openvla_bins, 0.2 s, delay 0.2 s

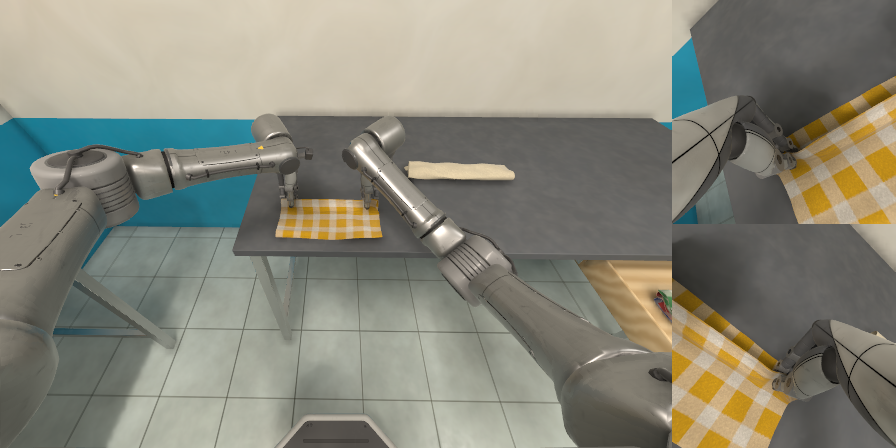R 93 -62 800, 0 90 44, -1 -44 90, 0, tips 17 43 135, 24 57 137, 7 56 136, -11 52 132. L -134 -69 809, 0 90 44, 1 44 -90, 0, tips 17 -40 135, 27 -54 135, 6 -55 137, -11 -52 132. Base. Head 0 48. Camera 1387, 0 -67 -75

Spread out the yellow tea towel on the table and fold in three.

128 128 128 128 128 128 24 128 125 128 128 129 127 128 129 128 128 129 128 128 128 128 128 128 128 25 128 130 128 127 124 128 128 126 128 128 127 128 128 128 128 128 128
